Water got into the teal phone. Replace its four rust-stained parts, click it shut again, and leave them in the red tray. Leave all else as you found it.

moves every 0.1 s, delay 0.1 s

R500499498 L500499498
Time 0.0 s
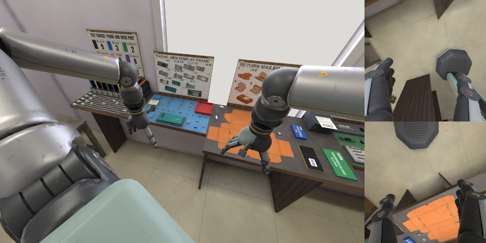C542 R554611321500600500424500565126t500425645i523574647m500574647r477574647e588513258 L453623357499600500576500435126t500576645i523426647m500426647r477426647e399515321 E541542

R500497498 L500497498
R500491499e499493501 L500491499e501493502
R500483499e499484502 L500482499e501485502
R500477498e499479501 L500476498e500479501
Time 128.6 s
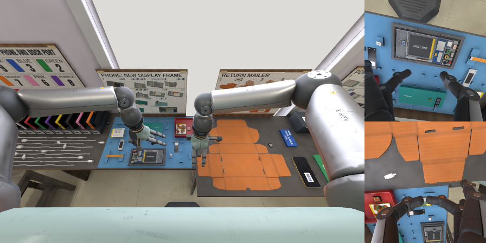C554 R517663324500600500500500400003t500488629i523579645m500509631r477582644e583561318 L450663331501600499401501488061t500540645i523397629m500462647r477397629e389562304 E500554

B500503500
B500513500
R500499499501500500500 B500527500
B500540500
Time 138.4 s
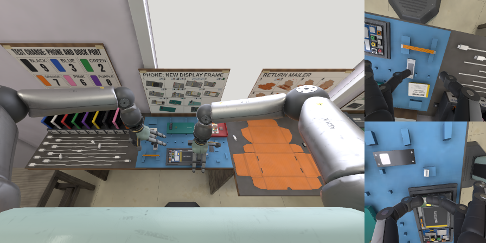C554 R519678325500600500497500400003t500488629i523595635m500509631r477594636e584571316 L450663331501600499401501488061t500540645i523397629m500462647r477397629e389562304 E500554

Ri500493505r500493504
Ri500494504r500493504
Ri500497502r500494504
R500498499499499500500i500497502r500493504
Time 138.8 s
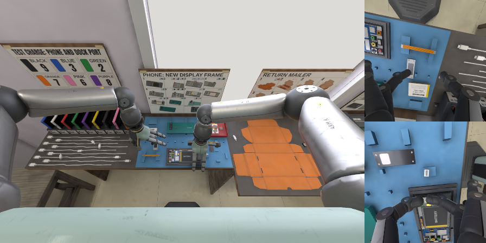C554 R519678325500600500497500400003t500488629i523589640m500509631r477586641e584571316 L450663331501600499401501488061t500540645i523397629m500462647r477397629e389562304 E500554

R499495499497497501500
R499494499497497501500r500498501
Rr500498500
hold
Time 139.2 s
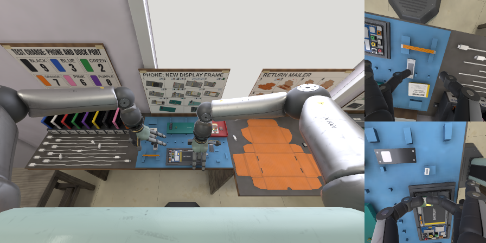C554 R519677325499600497501497400003t500488629i523587641m500509631r477582644e584570316 L450663331501600499401501488061t500540645i523397629m500462647r477397629e389562304 E500554

hold
Rr500497501
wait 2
R501502498499501500500
R502504498498501500500
R502504499
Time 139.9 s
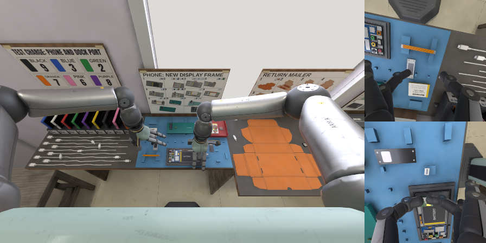C554 R519677325499600496500496400003t500488629i523587642m500509631r477578645e584571316 L450663331501600499401501488061t500540645i523397629m500462647r477397629e389562304 E500554

R501502499
hold
R501502499
R502502500
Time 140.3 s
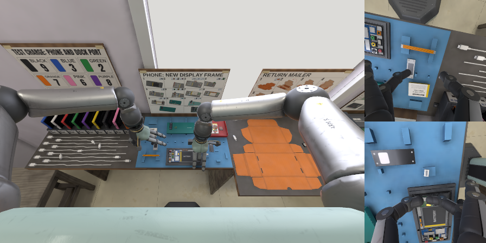C554 R519678325499600495500495400003t500488629i523587642m500509630r477578645e584571316 L450663331501600499401501488061t500540645i523397629m500462647r477397629e389562304 E500554

hold
R503501501
Re497496502
R503501501501500498500
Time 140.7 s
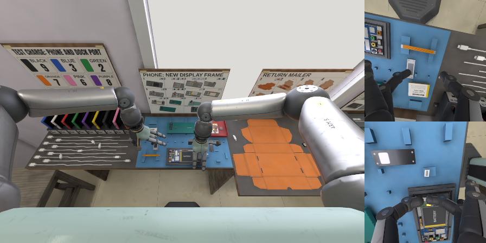C554 R520678325499600495500495400003t500488629i523587642m500509631r477578645e584570316 L450663331501600499401501488061t500540645i523397629m500462647r477397629e389562304 E500554

R502501500503500497500
R502501500503501496500
R501501500502501496500
R501502500502500498500
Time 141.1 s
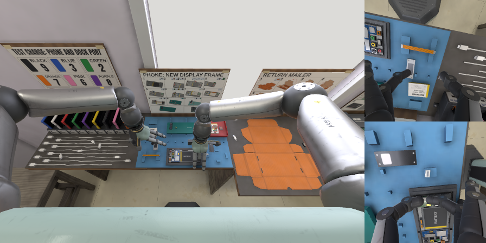C554 R520678326503600498499498400003t500488629i523587642m500509630r477578644e580570318 L450663331501600499401501488061t500540645i523397629m500462647r477397629e389562304 E500554

hold
hold
hold
R501500499t500502499m500496498r500499501
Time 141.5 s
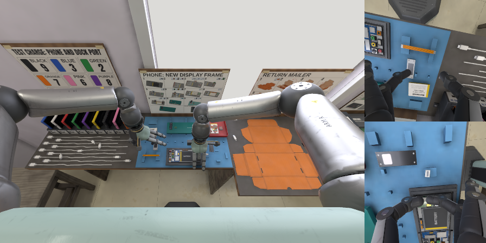C554 R519678326504600499499499400003t500488629i523587642m500509630r477579644e580570318 L450663331501600499401501488061t500540645i523397629m500462647r477397629e389562304 E500554

R501500499500500500500t500501500m500499500r500499500
R500500499t500499500m500501500r500499500
Rr500499500
Rt500498500m500502500
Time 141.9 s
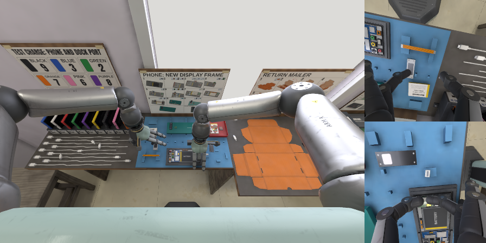C554 R519678325504600498499498400004t500488629i523587642m500510630r477579644e580570317 L450663331501600499401501488061t500540645i523397629m500462647r477397629e389562304 E500554

R501499499t500498500m500502500
R501498499t500495500i500501499m500504500r500501500
R500497500t500495500r500502500
R500495499
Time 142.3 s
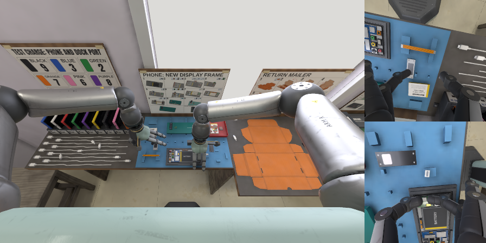C554 R519678325504600498499498400011t500484629i523587641m500513630r477580644e580570317 L450663331501600499401501488061t500540645i523397629m500462647r477397629e389562304 E500554

R500492499t500499500i500508495m500502500r500511494
R501489499i500511492r500514492
R501489499i500510492r500515490
R501492499i500505496r500512491
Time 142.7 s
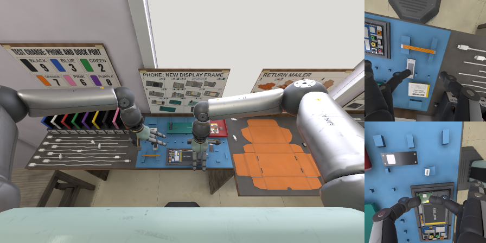C554 R519674325504600499500499400014t500483629i523595636m500514630r477593637e581567318 L450663331501600499401501488061t500540645i523397629m500462647r477397629e389562304 E500554

Rr500508493
Ri500505496r500506495
hold
Ri500504496
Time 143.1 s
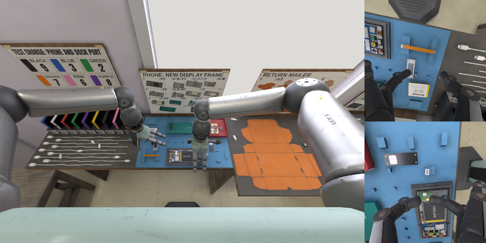C554 R519673325504600499499499400014t500483629i523599633m500515630r477602630e581567318 L450663331501600499401501488061t500540645i523397629m500462647r477397629e389562304 E500554

Ri500504496
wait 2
R500504499501499501500
R500508499501499502500
R500510499501500502500
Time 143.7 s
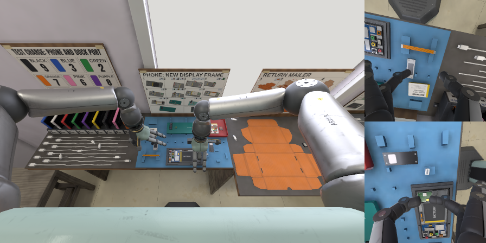C554 R519675325502600499500499400014t500483629i523599633m500515630r477602629e582568317 L450663331501600499401501488061t500540645i523397629m500462647r477397629e389562304 E500554

R500508499501500502500
R501506498
R500504499501499501500
R500502499
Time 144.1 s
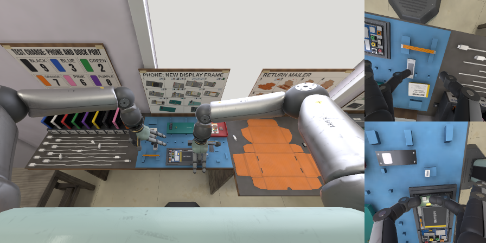C554 R519678325500600500501500400014t500483629i523599633m500515630r477602629e583570317 L450663331501600499401501488061t500540645i523397629m500462647r477397629e389562304 E500554

hold
hold
Rt500501501m500500501
Rt500504501m500496501
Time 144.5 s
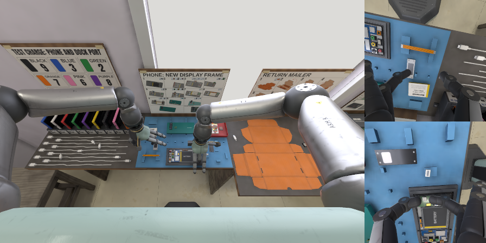C554 R519678325500600501501501400013t500483628i523599633m500514630r477602629e583570316 L450663331501600499401501488061t500540645i523397629m500462647r477397629e389562304 E500554

Rt500505500
Rm500495500
Rt500504500m500495500
Rt500503500m500495500
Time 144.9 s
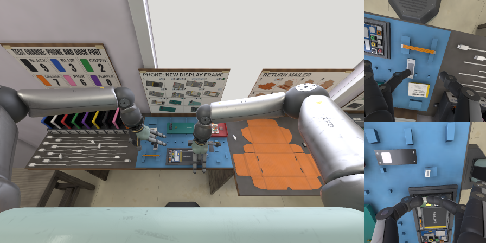C554 R519678325500600501501501400004t500488629i523599633m500510630r477602629e583570317 L450663331501600499401501488061t500540645i523397629m500462647r477397629e389562304 E500554

Rt500499500m500499500
Rt500501499i500503498m500496498r500498502
Rt500502498i500499500m500495497r500494505
Rt500503498i500497502m500494497
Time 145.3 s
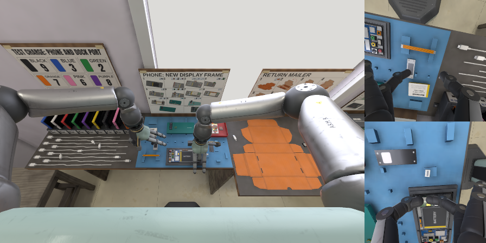C554 R519678325500600501501501400003t500488629i523599632m500509630r477601631e583570317 L450663331501600499401501488061t500540645i523397629m500462647r477397629e389562304 E500554

Ri500495504m500495497r500494505
Ri500494505r500494505
Ri500493505r500493505
hold
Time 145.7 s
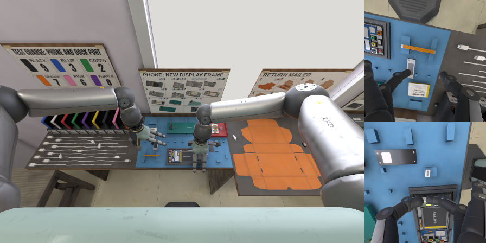C554 R519678325500600501501501400003t500488629i523593637m500509630r477593637e583570317 L450663331501600499401501488061t500540645i523397629m500462647r477397629e389562304 E500554

hold
Ri500497502r500497502
R500498499499500499500i500496502r500496502
R499495499497500496500
R499493499496501495500
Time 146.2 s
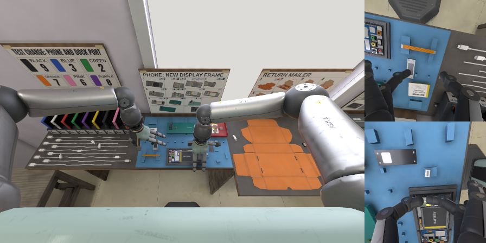C554 R519678325502600499501499400003t500488629i523587641m500509630r477587640e580570317 L450663331501600499401501488061t500540645i523397629m500462647r477397629e388562304 E500554

Rt500504498i500496502m500494497r500495502
Ri500495503r500494503
Ri500494503r500494503
hold
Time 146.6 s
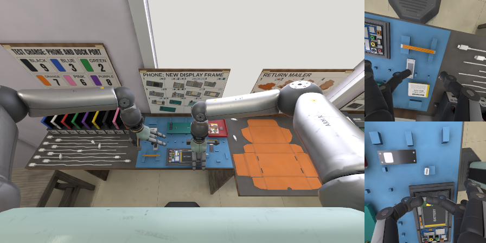C554 R519676325505600496500496400003t500488629i523583643m500509630r477582643e579569318 L450663331501600499401501488061t500540645i523397629m500462647r477397629e389562304 E500554

hold
R500499499i500498501r500498501
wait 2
R501502499500500501500
R501504499499501502500
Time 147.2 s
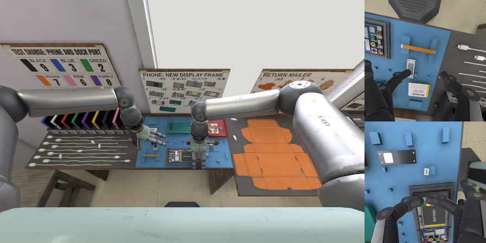C554 R519677325505600496500496400003t500488629i523578645m500509630r477579645e579569318 L450663331501600499401501488061t500540645i523397629m500462647r477397629e389562304 E500554

R501503499
R500502499
hold
hold
